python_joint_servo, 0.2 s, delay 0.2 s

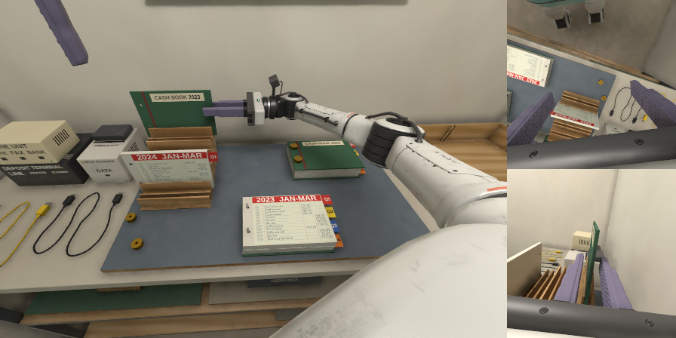R joints 70 41 -74 47 -7 59 -100, 695 -199 213, 45 89 0, 89 -45 0, 27. L joints 157 10 -121 71 -25 104 -130, 368 63 457, 0 0 -100, 0 100 0, 128. Torso joints 380. Base. Head -30 43. Camera 142 -41 493, 63 -36 -69, -50 -87 0
right.servo_j([1.213, 0.720, -1.288, 0.812, -0.130, 1.038, -1.748])
right.gripper.move(0.027)
left.servo_j([2.748, 0.174, -2.104, 1.238, -0.438, 1.816, -2.265])
left.gripper.move(0.128)
torso.move(0.380)
base.move(0.000, 0.000, 0.000)
head.move(-0.520, 0.758)

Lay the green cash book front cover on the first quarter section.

right.servo_j([1.216, 0.708, -1.288, 0.808, -0.133, 1.030, -1.747])
right.gripper.move(0.000)
head.move(-0.518, 0.757)
